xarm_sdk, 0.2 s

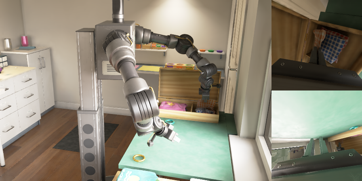R 360 -237 89, 60 51 -62, -64 77 0, 18. L 615 306 106, 16 52 -84, -13 -83 -54, 2. Base. Camera 209 -1473 742, -4 95 -31, 100 4 1
right.set_servo_cartesian([359.9, -236.6, 89.1, 179.6, 51.8, -140.3])
right.set_gripper_position(137)
left.set_servo_cartesian([615.4, 306.4, 106.4, -147.1, -3.7, -11.0])
left.set_gripper_position(19)
base.move(0.0, 0.0, 0.0)

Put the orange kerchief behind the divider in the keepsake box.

right.set_servo_cartesian([359.9, -236.9, 89.0, 179.6, 51.9, -140.3])
left.set_servo_cartesian([613.1, 296.9, 102.9, -146.6, -3.5, -11.6])
left.set_gripper_position(0)
base.move(-0.2, 0.0, 0.0)
